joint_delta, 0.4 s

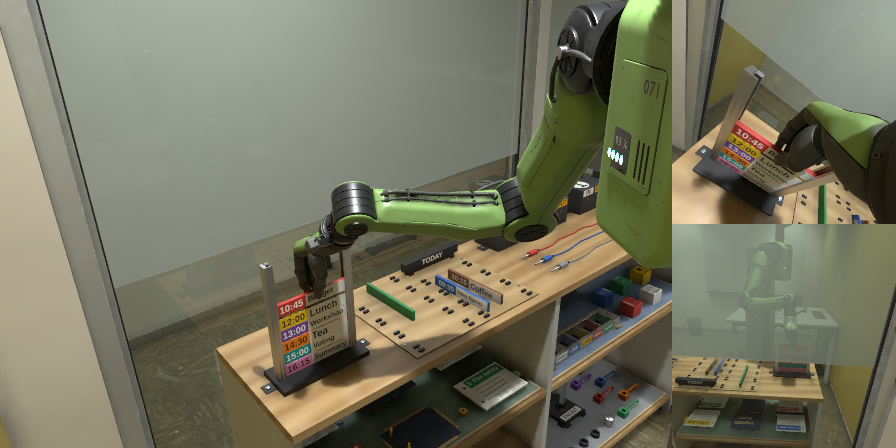R joints -2 35 107 -84 62, 451 -419 163, 3 -5 -100, 58 -81 5, 3, tips 15 38 125, 24 56 125, 6 55 125, -10 38 58. Torso joints 816. Base. Camera 402 494 698, 0 -91 -41, -100 3 -7

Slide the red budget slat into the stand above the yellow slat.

R502501505494499497t500510497i499495498m500495498r500499501 T492 B500500500
